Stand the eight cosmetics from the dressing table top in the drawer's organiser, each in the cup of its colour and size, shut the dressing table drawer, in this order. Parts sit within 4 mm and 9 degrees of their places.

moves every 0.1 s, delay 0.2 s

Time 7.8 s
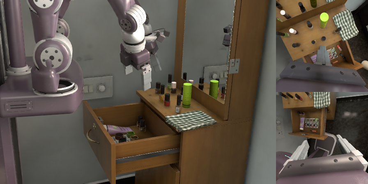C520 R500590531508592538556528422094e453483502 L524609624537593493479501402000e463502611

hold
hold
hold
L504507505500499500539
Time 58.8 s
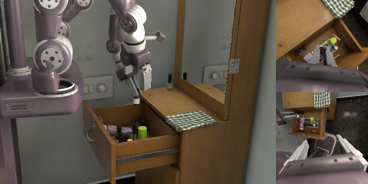C520 R500590531508592538556528422094e453483502 L500635613542588479455501411019e475514624

L479545491500504500500
L489549495
L495545498
L498538500501500500500
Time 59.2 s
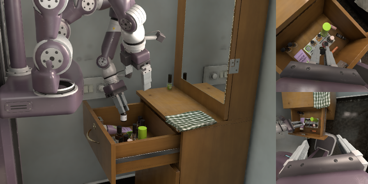C520 R500590531508592538556528422094e453483502 L488654607539588473445499417019e480533632

L498527500
L499515500
L499507500
L499503500
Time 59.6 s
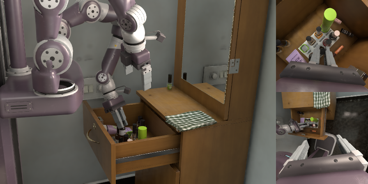C520 R500590531508592538556528422094e453483502 L487669607539588474445500417019e483552634

L500501500
hold
hold
L500501500
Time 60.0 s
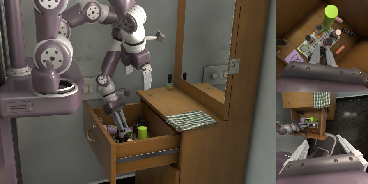C520 R500590531508592538556528422094e453483502 L487671607539588474445500417019e483555634

L500503501
L500506501
L500508500
L499509500
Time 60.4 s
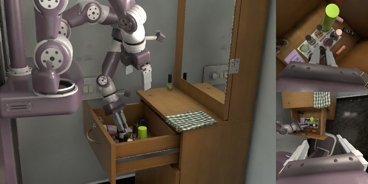C520 R500590531508592538556528422094e453483502 L488672607539588474445500417019e483556635

L499510500
L499507500
L499504499500500500511
hold
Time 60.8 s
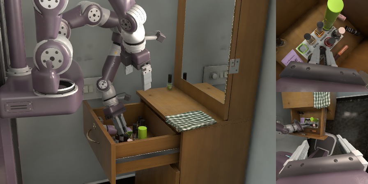C520 R500590531508592538556528422094e453483502 L488677608539588474445500417019e483560635

L500500500
hold
L499498500
L499489499
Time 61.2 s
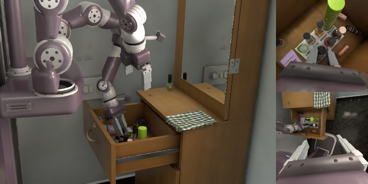C520 R500590531508592538556528422094e453483502 L488678608539588474445500417030e483561635

L500477500
L502465502
L505456506500500500510
L509453511500499500500
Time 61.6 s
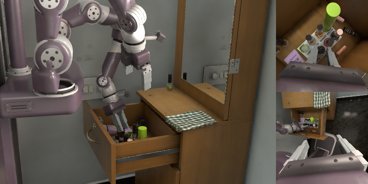C520 R500590531508592538556528422094e453483502 L488671608539588474445500417030e483556635

L514454516499497500500
L519457522499495499500
L522461526500494499500
L523463528500494499500
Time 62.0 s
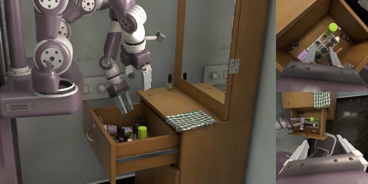C520 R500590531508592538556528422094e453483502 L493650614540588475448500415040e479534634

L525464529499495499500
L525465530499495500500
L526467531500494500500
L527470532500493499500
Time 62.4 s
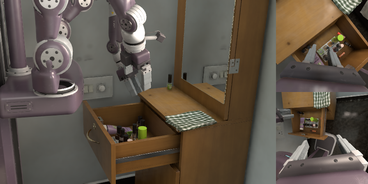C520 R500590531508592538556528422094e453483502 L503634626543587478455500411040e471517633

L529473534500493499500
L530478536500493499500
L531483538500493499500
L531489538500493499500
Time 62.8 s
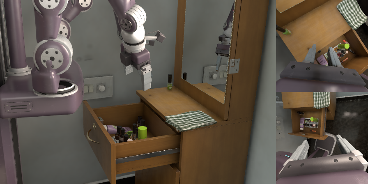C520 R500590531508592538556528422094e453483502 L516622641546587483464500407040e467509632

L532492539500492499500
L532496538499491498500
L532500538500491498500
L529504535500492499500
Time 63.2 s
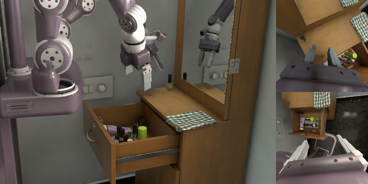C520 R500590531508592538556528422094e453483502 L530617659548587487475500403040e468514636

L524507528500494499500
L515508517
L506508507
L502506502
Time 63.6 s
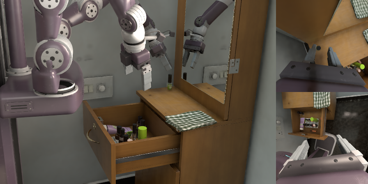C520 R500590531508592538556528422094e453483502 L542620673550586492484500401040e473525641

L501503500
hold
hold
L499500499
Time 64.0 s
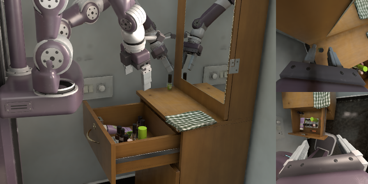C520 R500590531508592538556528422094e453483502 L543622675551586492485500401040e474529643

hold
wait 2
L499498498
hold
hold
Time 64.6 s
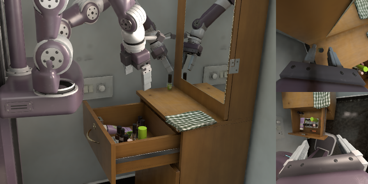C520 R500590531508592538556528422094e453483502 L543622675551586492485500401040e474530643

hold
L500507499
L501515498500499500500
L501518498
L500518499
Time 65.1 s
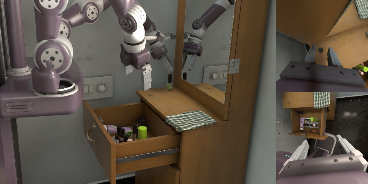C520 R500590531508592538556528422094e453483502 L543624674551586492485500401040e475530643

L499515499
L499510499
L499504499
hold
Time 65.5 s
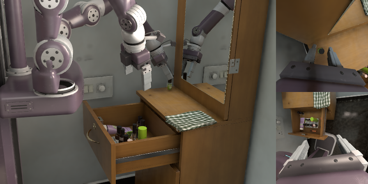C520 R500590531508592538556528422094e453483502 L544632674551586492486500401040e476536644

hold
L500499499500500500460
hold
hold
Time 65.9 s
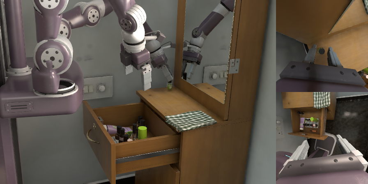C520 R500590531508592538556528422094e453483502 L544633674551586492486500401040e477537644

hold
L498492499
L497481498
L492472491
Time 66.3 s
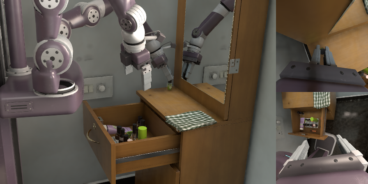C520 R500590531508592538556528422094e453483502 L544633674551586492486500401017e477537644

L483467481
L474472472500499500500
L467487465500497500500
L463499460499496500500
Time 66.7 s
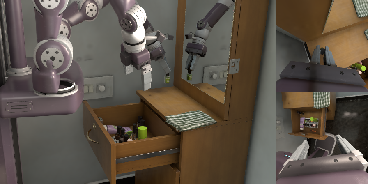C520 R500590531508592538556528422094e453483502 L539621669551586493486500401017e473526641

L463505459499497501500
L462508459500497501500
L461509459500497501500e495488488
L461508459499497501500e497490490
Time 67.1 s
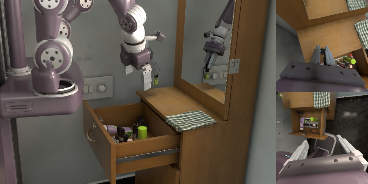C520 R500590531508592538556528422094e453483502 L524621652552585496492500400017e468512634

L461509460499497500500e500494490
L463514462500497500500e504504492
L466522465500497501500
L473533472500498501500
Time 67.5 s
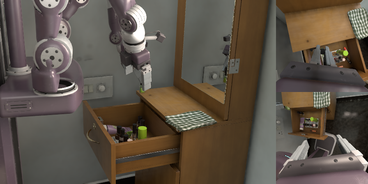C520 R500590531507592538556528422094e454483503 L507625635552585498497500400017e467508629

Re500499500 L481543482e521546508
L489550490
L495551496
Re500499500 L498548498e510552506
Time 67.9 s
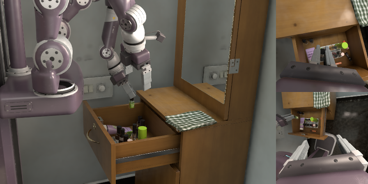C520 R500590531508592538556528422094e453483502 L497642624551586500500500400017e474521629

Re501499500 L499541499e502543500
Re501499500 L499530499e499531498
L499519500e499520500
L499510500e500511500
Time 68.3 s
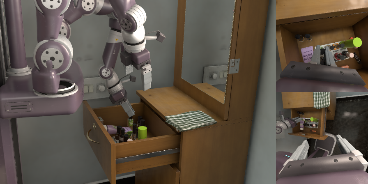C520 R500590531508592538556528422094e453483502 L496662624551586499499500400017e479544632

L500504500e498505498
Re498500500 L499501499e497502497
hold
L499499500
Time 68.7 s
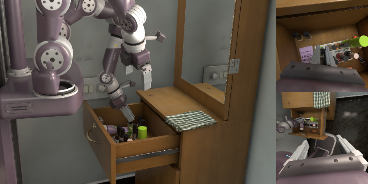C520 R500590531508592538556528422094e453483502 L496667624551586500500500400017e478550632

hold
hold
hold
Re506495501 L501501500
L502504501
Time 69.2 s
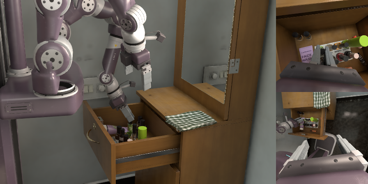C520 R500590531508592538556528422094e453483502 L496667624551586500500500400017e478550632

L501506501e499507498
L499508500e497508497
Re497501500 L499508499e497509497
Re500499500 L499509499e497510498
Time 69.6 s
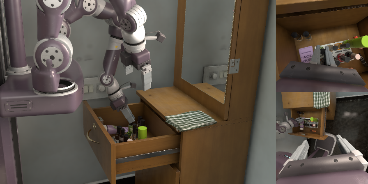C520 R500591531507592538556528422094e454482503 L497669624551586500500500400017e478552632

L500507500e498508498
L499505500500500500512e498505499
hold
hold
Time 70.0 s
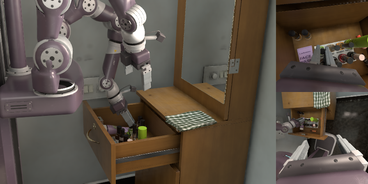C520 R500590531508592538556528422094e454482503 L497673624551586500500500400017e476556631

hold
L500497499
L500488499
L499476499
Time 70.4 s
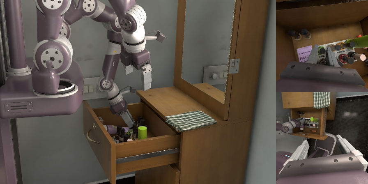C520 R500590531508592538556528422094e454483502 L497674624551586500500500400029e476556631

L500462495
L501452489500501500540
L501451480500505502540
L501455473501510505540
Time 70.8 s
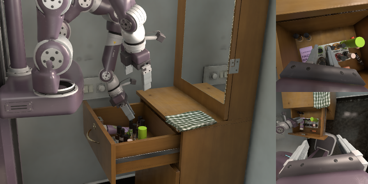C520 R500590531508592538556528422094e454483502 L497661623551586500499500400030e475546629

L502461469501512506526
L501471468500512505500
L500481475500509504500
L500488485500505502500
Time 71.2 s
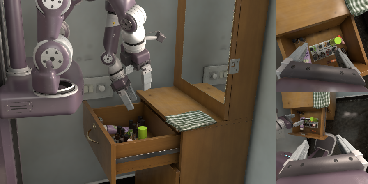C520 R500590531508592538556528422094e454483503 L497643611545589494485501401095e473524616

L500493492499503501500
L500497496
hold
L500499499
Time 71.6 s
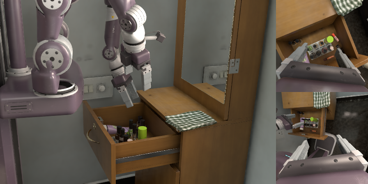C520 R500590531508592538556528422094e454483502 L498638605541591491478500402095e472517610

hold
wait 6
L490501494499501504460
L480502487498502508460
L469504479497502512460
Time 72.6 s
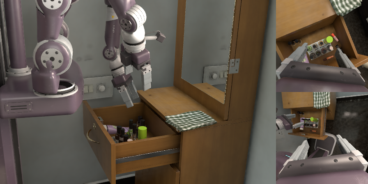C520 R500590531508592538556528422094e454483502 L498638604541591491478500402095e472517609

L461505473496502516460
L458505471495503517460e511500486
L456505470495503518479e515504485
Re501499500 L455505470495503518500e518507482
